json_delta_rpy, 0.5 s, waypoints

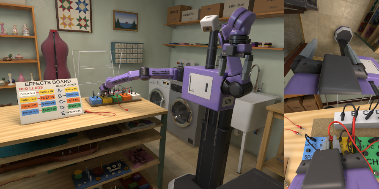R 539 -794 951, 13 -76 -63, -99 -16 0, 13. L 381 397 1303, 0 0 -100, 0 -100 0, 94. Base. Camera 1085 863 1413, -50 -83 -26, -86 50 3

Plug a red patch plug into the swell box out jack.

{"right": {"position": {"x": 1.2, "y": -1.1, "z": -4.1}, "rotation": {"roll": 0.9, "pitch": 0.2, "yaw": -6.4}, "grip": 0.00}, "left": {"position": {"x": 1.8, "y": -3.2, "z": 0.8}, "rotation": {"roll": 0.2, "pitch": 0.1, "yaw": 0.0}}, "base": {"forward": -0.2, "left": 0.0, "turn_left": 0.0}}
